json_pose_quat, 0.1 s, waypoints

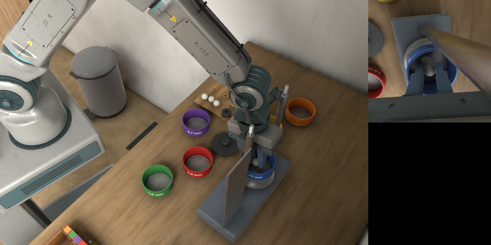R 425 -436 110, 4 -19 -98, 22 -96 19, 18. Base. Camera 58 -698 822, 33 51 -79, 80 -60 -5
{"arm": {"position": [0.425, -0.436, 0.110], "rotation": [0.096, 0.989, 0.112, 0.010], "gripper": 0.018}, "base": [0.000, 0.000, 0.000]}

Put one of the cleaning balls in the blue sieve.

{"arm": {"position": [0.425, -0.437, 0.102], "rotation": [0.096, 0.989, 0.112, 0.007], "gripper": 0.015}}
